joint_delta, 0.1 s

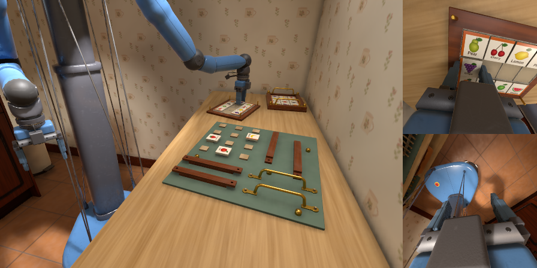R joints -4 -47 136 0 -90 4, 159 -210 836, 0 0 -100, 0 -100 0, 94. L joints 85 32 59 0 -91 -68, 130 755 832, 0 0 -100, 29 -96 0, 47. Torso joints 711. Base. Camera 945 -206 1233, -69 57 -44, 63 77 0

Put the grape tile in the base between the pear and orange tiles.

R501500500500500499500 L500501493500506500515 B500500500
